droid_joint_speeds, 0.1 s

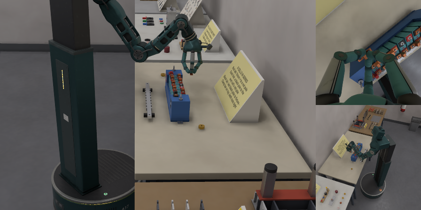R joints 57 28 110 12 -106 138, 313 -399 135, -21 -22 -95, -95 26 16, 5, tips 0 -16 152, 3 2 150, -12 7 152. Torso joints 643. Base. Camera -1078 -1662 856, 61 66 -44, 74 -67 3

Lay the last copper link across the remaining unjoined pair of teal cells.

[0.71, 0.07, 0.15, 0.44, -0.22, -0.52, 1.00, 0.000, 0.000, 0.000, 0.000, 0.000, 0.000, 0.000, 0.000, 0.000, 0.000, 0.000, 0.000, 0.00]
